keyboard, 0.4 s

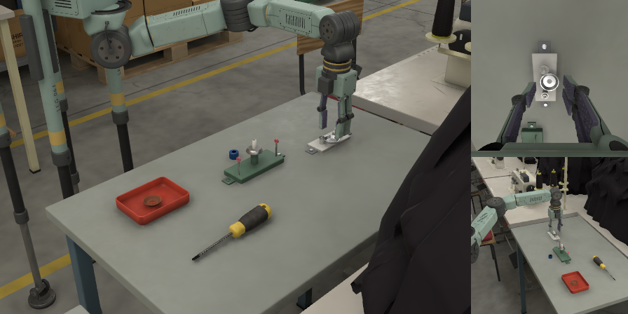R 223 673 1304, 0 100 0, 67 0 -74, 49. Base. Camera 725, -1 50 86, 100 2 0

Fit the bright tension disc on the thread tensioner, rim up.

> d1 f7
